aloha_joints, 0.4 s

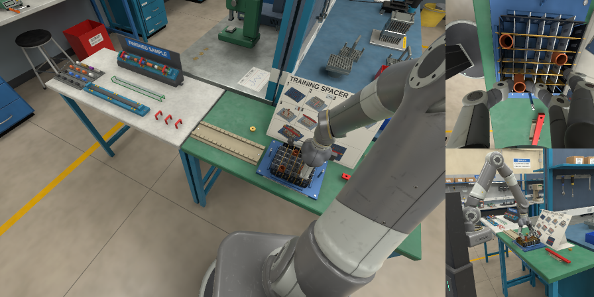R joints 33 23 17 128 -25 33 13, 463 -129 87, 3 -3 -100, 92 -39 4, 18, tips 0 -22 175, 30 94 176, 0 19 177, -30 97 176. Torso joints 816. Base. Camera 13 163 816, 58 5 -81, 9 -100 0
[0.572, 0.403, 0.304, 2.236, -0.442, 0.575, 0.219, 0.12, 0.000, -0.022, 0.175, 0.030, 0.094, 0.176, 0.000, 0.019, 0.177, -0.030, 0.097, 0.176, 0.816, 0.000, 0.000, 0.000]

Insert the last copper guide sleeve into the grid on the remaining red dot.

[0.561, 0.420, 0.292, 2.236, -0.448, 0.552, 0.237, 0.02, 0.000, -0.013, 0.171, 0.030, 0.094, 0.176, 0.000, 0.004, 0.171, -0.030, 0.097, 0.176, 0.816, 0.000, 0.000, 0.000]
